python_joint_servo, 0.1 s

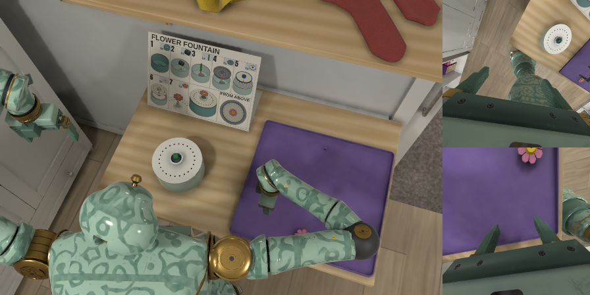R joints 111 87 -120 138 -130 96 -50, 297 -352 978, 0 -2 -100, -95 30 0, 72. L joints 168 41 -119 101 -83 130 -173, 326 217 1367, 0 -2 -100, 2 -100 2, 110. Torso joints 368. Base. Camera -164 -280 2279, 45 6 -89, 3 -100 -6
right.servo_j([1.936, 1.514, -2.099, 2.406, -2.275, 1.679, -0.865])
right.gripper.move(0.072)
left.servo_j([2.925, 0.719, -2.084, 1.770, -1.449, 2.267, -3.021])
left.gripper.move(0.110)
torso.move(0.368)
base.move(0.000, 0.000, 0.000)

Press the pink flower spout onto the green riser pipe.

right.servo_j([1.902, 1.740, -2.091, 2.421, -2.351, 1.713, -1.073])
left.servo_j([2.925, 0.719, -2.085, 1.770, -1.450, 2.267, -3.021])
